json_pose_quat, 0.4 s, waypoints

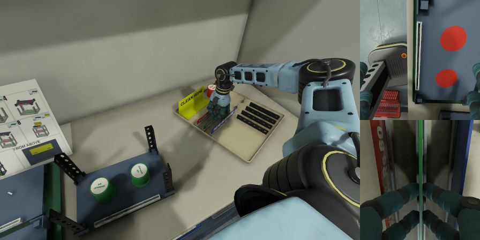R 440 -538 896, 1 1 -100, -99 -12 -1, 0, tips 19 -6 130, 19 8 131, -19 8 131, -19 -6 131. L 333 398 1057, -1 -8 -100, 99 -17 0, 112, tips 19 66 131, 19 -66 131, -19 -66 131, -19 66 131. Base. Head -39 46. Camera 115 -51 1441, 54 -44 -72, -63 -78 0
{"right": {"position": [0.440, -0.538, 0.896], "rotation": [0.005, -0.749, 0.662, 0.000], "gripper": 0.000, "thumb": [0.019, -0.006, 0.130], "index": [0.019, 0.008, 0.131], "middle": [-0.019, 0.008, 0.131], "ring": [-0.019, -0.006, 0.131]}, "left": {"position": [0.333, 0.398, 1.057], "rotation": [0.028, 0.765, 0.643, -0.033], "gripper": 0.112, "thumb": [0.019, 0.066, 0.131], "index": [0.019, -0.066, 0.131], "middle": [-0.019, -0.066, 0.131], "ring": [-0.019, 0.066, 0.131]}, "base": [0.000, 0.000, 0.000], "head": [-0.682, 0.804]}

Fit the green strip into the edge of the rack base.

{"right": {"position": [0.447, -0.505, 0.969], "rotation": [0.005, -0.740, 0.673, 0.000], "thumb": [0.019, 0.004, 0.125], "index": [0.019, -0.007, 0.123], "middle": [-0.019, -0.009, 0.123], "ring": [-0.019, 0.009, 0.123]}}
